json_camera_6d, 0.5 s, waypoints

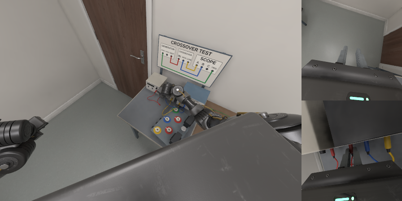R 105 -47 903, -3 12 99, 79 61 -5, 10. L -539 139 478, -52 20 83, 52 -69 50, 26. Base. Camera 1620, 0 -57 -82
{"right": {"position": [0.105, -0.047, 0.903], "rotation": [0.614, -0.781, 0.115, 0.789, 0.612, -0.051], "gripper": 0.010}, "left": {"position": [-0.539, 0.139, 0.478], "rotation": [-0.672, -0.694, -0.258, 0.524, -0.693, 0.495], "gripper": 0.026}, "base": [0.000, 0.000, 0.000]}

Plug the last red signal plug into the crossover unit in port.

{"right": {"position": [0.104, -0.045, 0.902], "rotation": [0.614, -0.781, 0.116, 0.789, 0.612, -0.054], "gripper": 0.024}, "left": {"position": [-0.539, 0.139, 0.477], "rotation": [-0.672, -0.694, -0.259, 0.525, -0.693, 0.495], "gripper": 0.026}, "base": [0.000, 0.000, 0.000]}
